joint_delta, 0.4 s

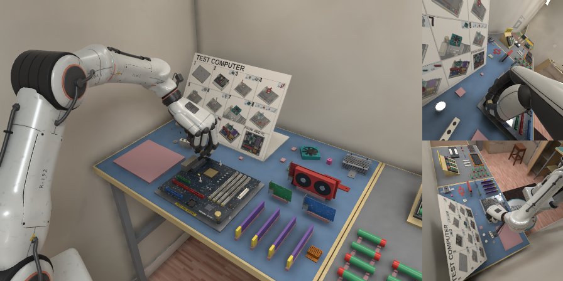R joints -36 36 80 -64 89 87, 650 259 55, 1 0 -100, 45 -89 0, 7, tips 20 51 176, 34 79 178, 8 80 177, -14 60 79, -31 59 72. Torso joints 406. Base. Camera 165 -453 667, 49 67 -56, 79 -61 -4

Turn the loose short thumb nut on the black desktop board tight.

R525385675539185384506t500498499i500504500m500504500r500500500l501500500 B500500500
